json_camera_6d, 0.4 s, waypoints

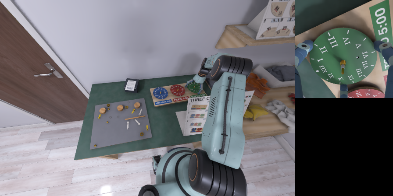R 428 -100 898, 0 56 83, -65 63 -42, 125, tips 0 -72 147, 61 35 147, -60 35 147. Base. Head -7 56. Camera 733, 0 -56 -83
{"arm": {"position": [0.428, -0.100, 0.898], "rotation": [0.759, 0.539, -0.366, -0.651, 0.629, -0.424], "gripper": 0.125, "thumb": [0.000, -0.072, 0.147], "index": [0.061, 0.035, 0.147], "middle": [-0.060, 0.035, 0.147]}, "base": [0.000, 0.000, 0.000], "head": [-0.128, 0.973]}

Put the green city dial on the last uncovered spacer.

{"arm": {"position": [0.428, -0.099, 0.900], "rotation": [0.759, 0.543, -0.360, -0.651, 0.627, -0.427], "gripper": 0.131, "thumb": [0.000, -0.076, 0.147], "index": [0.064, 0.037, 0.147], "middle": [-0.063, 0.037, 0.147]}, "base": [0.000, 0.000, 0.000], "head": [-0.128, 0.973]}
